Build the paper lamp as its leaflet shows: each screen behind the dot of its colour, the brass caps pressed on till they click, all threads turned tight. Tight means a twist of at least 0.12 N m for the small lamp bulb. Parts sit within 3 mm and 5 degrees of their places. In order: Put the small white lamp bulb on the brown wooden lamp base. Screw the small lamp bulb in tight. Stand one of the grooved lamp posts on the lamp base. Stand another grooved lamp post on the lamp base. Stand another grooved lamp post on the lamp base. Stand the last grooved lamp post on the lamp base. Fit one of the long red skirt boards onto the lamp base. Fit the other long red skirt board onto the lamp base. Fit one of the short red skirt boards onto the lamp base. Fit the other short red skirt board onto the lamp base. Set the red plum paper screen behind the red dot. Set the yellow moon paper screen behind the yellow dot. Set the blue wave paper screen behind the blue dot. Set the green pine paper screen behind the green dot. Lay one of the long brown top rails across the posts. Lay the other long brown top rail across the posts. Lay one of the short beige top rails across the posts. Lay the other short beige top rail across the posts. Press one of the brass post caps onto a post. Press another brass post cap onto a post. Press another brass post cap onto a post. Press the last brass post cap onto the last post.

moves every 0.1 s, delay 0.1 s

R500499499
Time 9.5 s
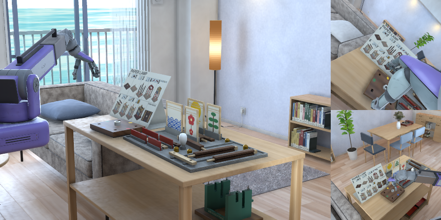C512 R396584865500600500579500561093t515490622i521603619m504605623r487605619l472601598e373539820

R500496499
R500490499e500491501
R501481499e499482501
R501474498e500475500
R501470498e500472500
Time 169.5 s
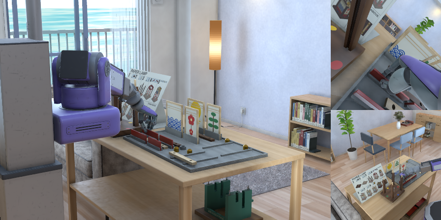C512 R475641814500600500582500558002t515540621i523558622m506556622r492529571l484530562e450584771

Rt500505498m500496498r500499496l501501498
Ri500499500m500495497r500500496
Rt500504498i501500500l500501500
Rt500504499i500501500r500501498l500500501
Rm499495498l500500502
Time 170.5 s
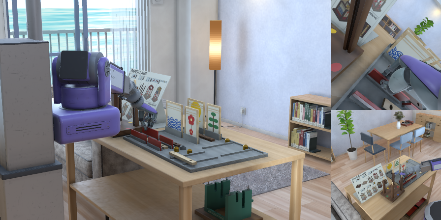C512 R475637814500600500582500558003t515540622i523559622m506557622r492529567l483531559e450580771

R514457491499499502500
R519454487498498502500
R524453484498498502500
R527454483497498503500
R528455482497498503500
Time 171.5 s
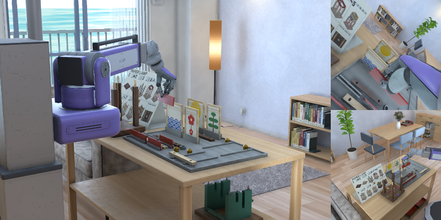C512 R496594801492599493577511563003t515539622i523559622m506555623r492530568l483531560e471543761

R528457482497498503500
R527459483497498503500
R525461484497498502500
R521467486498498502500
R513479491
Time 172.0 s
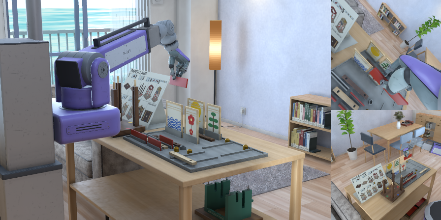C512 R510574792488598488574517565003t515539622i523559622m506555623r492530568l483531560e485525757

hold
hold
hold
hold
hold
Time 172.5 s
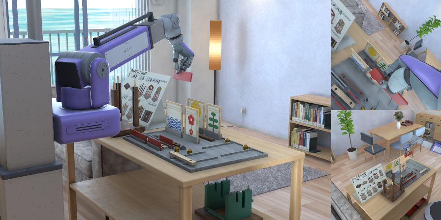C512 R513569791487598487573519565003t515539622i523559622m506555623r492530568l483531560e488520756

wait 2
R500499498 B499502500
B497506500
B495512500
B492519500
B489527500
B486532500
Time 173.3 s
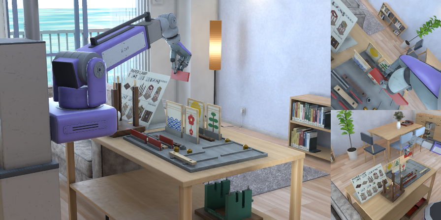C512 R509569793486598487573519565003t515539622i523559622m506555623r492530568l483531560e484520758

B484537501
B482543501
B480548500
B478551500
B477554501
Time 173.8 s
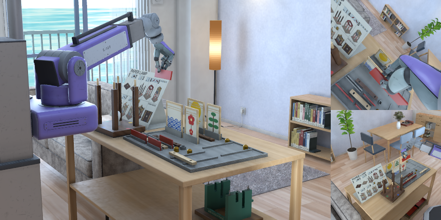C512 R489569806487598487573519565003t515539622i523559622m506555623r492530568l483531560e465520771

R499499499 B476556501
B476557500
B476557500
B475558501
B475557501
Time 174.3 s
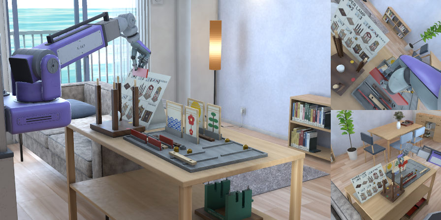C512 R462569824487598487573519565003t515539622i523559622m506555623r492530568l483531560e437520789

B477555500
B478552500
B479548501
B481543501
B484539500
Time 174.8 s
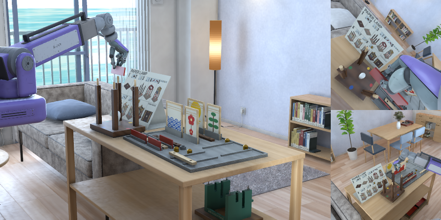C512 R435569841487598487573519566003t515539622i523559622m506555623r492530568l483531560e411520806

B486533500
B488527500
B491521500
Rt499504499m500495498 B494514500
B497508500
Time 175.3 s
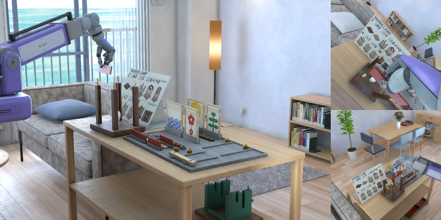C512 R420569851487598487573519566003t515539622i523559622m506555623r492530568l483531560e396520816

hold
hold
hold
hold
R503502495
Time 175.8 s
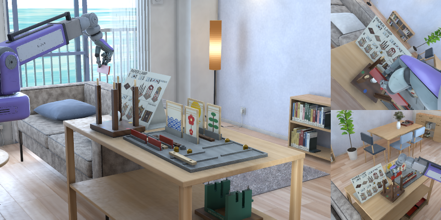C512 R418569852487598487573519566003t515539622i523559622m507555623r492530568l483531560e394520817

R507506491500501500500
R507510490
R505511493500501500500
hold
R501502498
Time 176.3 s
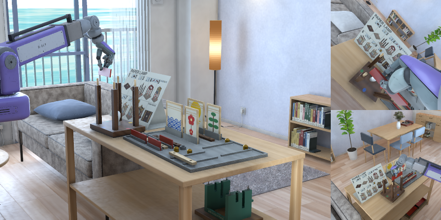C512 R421572850486598487574519565003t515539622i523559622m507555623r492530568l483531560e396523815

hold
hold
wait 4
R500501499500498500500
R500503499500495500500
R501506499499492500500
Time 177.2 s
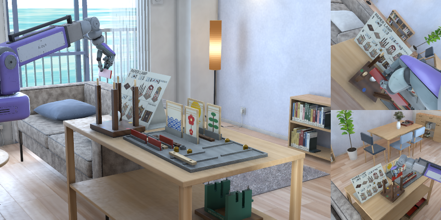C512 R421574850487598486573519566003t515539622i523559622m507555623r492530568l483531560e396524815

R501509498499490500500
R500515499499492500500
R499520499500495500500
R500520499
R500516498
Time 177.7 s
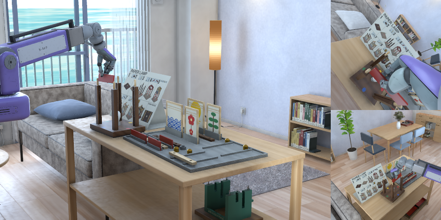C512 R421581850489598483564520574003t515539622i523559622m507555623r492530568l483531560e397529815

R500509498
hold
R500500499
R500499499
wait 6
R500499498
R500500497
R500501497
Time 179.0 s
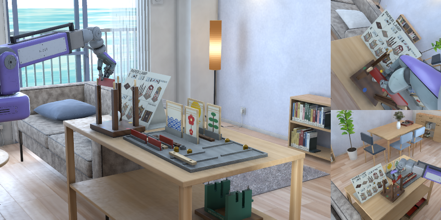C512 R421584850489598484564520574003t515539622i523559622m507555623r492530568l483531560e397533814

hold
R500500498
hold
R501499499
R502499500
R502500500
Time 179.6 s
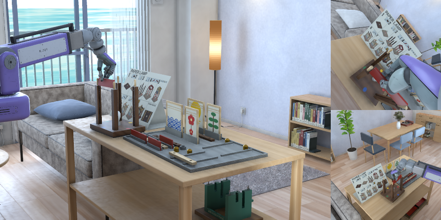C512 R421585849489598484564520574003t515539622i523559622m507555623r492530568l483531560e397534814

hold
R500501499
R499500498
R499500498
hold
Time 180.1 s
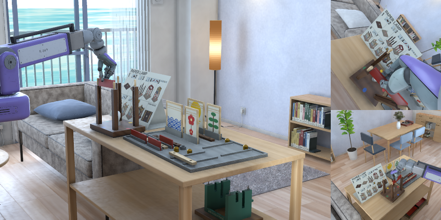C512 R421586850489598484564520574003t515539622i523559622m507555623r492530568l483531560e398534814

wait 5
R500499499
R499499500500501500500
R499499499
R500499498501500501500
hold
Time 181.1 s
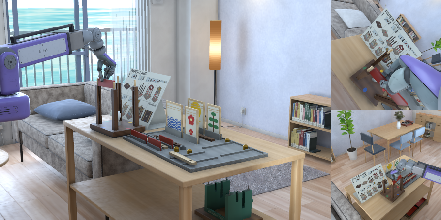C512 R421586850488598484565520573003t515539622i523559622m507555623r492530568l483531560e397534814

hold
R500499499
R500499499500499500500
hold
R501500499501499501500
hold
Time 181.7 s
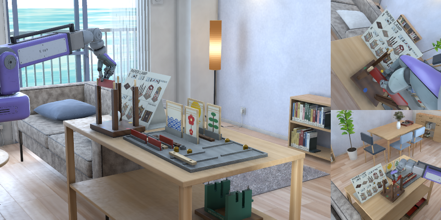C512 R421586850488598484564520574003t515539622i523559622m507555623r492530568l483531560e398534814

R501500498501500501500
R500499498
hold
hold
hold
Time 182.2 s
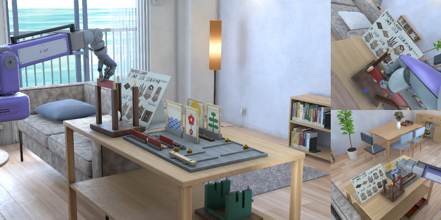C512 R421586850487598485563520575003t515539622i523559622m507555623r492530568l483531560e399534813

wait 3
R500499498501500499500
R499499498502500497500
R498500497503500497500
R498500497503500496500
R499500497503500496500
R499500498503500496500
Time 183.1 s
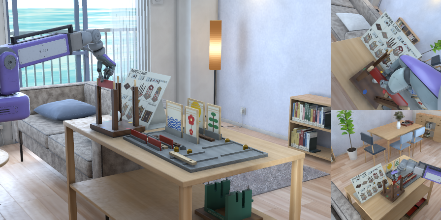C512 R421586849490599488564515575003t515539622i523559622m507555623r492530568l483531560e396535811

R498500497503500496500
R498500497503500496500
R498500497503500496500
R498500498503500496500
R498500498503500496500
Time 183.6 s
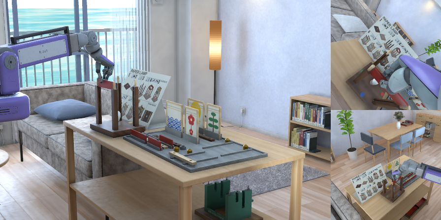C512 R420587849497600493565507576003t515539622i523559622m507555623r492530568l483531560e392537808

R498501497503500497500
R499504497502500497500
R499508498501500497500
R500514499499500496500
R500519499498500496500
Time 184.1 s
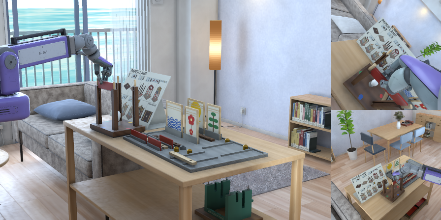C512 R420589848503600497565501576003t515539622i523559622m507555623r492530568l483531560e389540805

R500525499498500497500
R499530499499500498500
R499535499
R499539498501500498500
R500541498
